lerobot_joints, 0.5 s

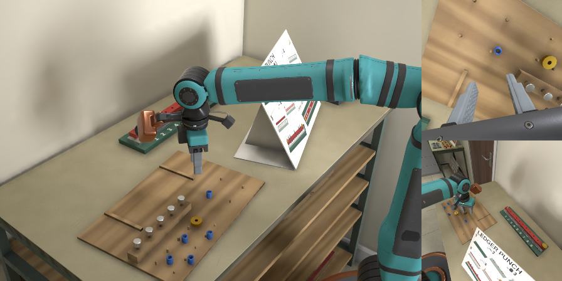R joints -24 -6 107 -1 79 -25, 549 210 110, 0 -1 -100, -75 66 -1, 44. Base. Camera -143 1001 878, 53 -65 -55, -78 -63 0
{"j1.pos": -23.5, "j2.pos": -6.0, "j3.pos": 107.0, "j4.pos": -0.6, "j5.pos": 79.1, "j6.pos": -25.0, "grip.pos": 40, "forward.pos": 0.0, "left.pos": 0.0, "turn_left.pos": 0.0}

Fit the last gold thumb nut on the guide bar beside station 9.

{"j1.pos": -36.4, "j2.pos": -7.0, "j3.pos": 113.0, "j4.pos": -0.2, "j5.pos": 73.9, "j6.pos": -33.0, "grip.pos": 40, "forward.pos": 0.0, "left.pos": -0.1, "turn_left.pos": 0.0}
